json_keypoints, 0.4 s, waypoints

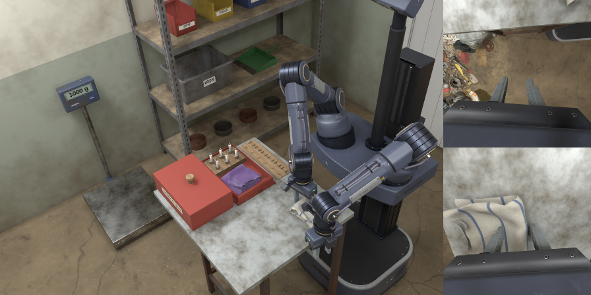R 389 1 14, 0 4 -100, 10 -99 -4, 50. L 554 266 122, 0 0 -100, -99 16 0, 35. Base. Camera 1198 813 1301, -38 -66 -65, -82 57 -9
{"right": {"points": [389.4, -4.2, 133.7, 385.2, 36.0, 15.4, 392.5, -33.7, 12.2]}, "left": {"points": [554.3, 265.5, 242.0, 527.0, 270.3, 122.0, 581.8, 261.5, 122.0]}, "base": [0.0, 0.0, 0.000]}

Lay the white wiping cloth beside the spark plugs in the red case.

{"right": {"points": [388.9, -3.6, 132.0, 387.0, 16.0, 12.7, 390.1, -14.0, 11.5]}, "left": {"points": [554.6, 265.7, 241.9, 527.2, 270.5, 121.9, 581.9, 261.7, 121.9]}, "base": [0.1, 0.1, 0.000]}
